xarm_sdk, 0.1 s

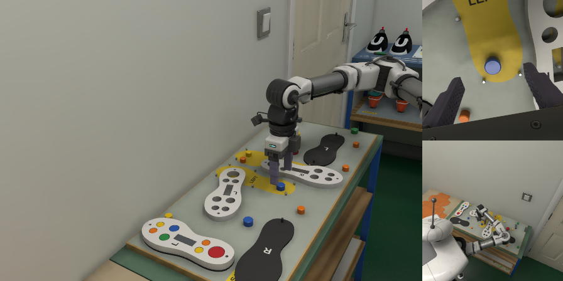R 592 220 71, -1 0 -100, 42 -91 0, 76. Base. Camera -97 833 623, 78 -45 -44, -53 -85 -5
arm.set_servo_cartesian([591.9, 219.7, 70.8, -179.9, 0.3, 24.9])
arm.set_gripper_position(585)
base.move(0.0, 0.0, 0.0)

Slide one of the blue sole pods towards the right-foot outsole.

arm.set_servo_cartesian([593.2, 219.9, 49.3, -179.9, 0.2, 24.5])
arm.set_gripper_position(331)
base.move(-0.1, -0.2, 0.0)
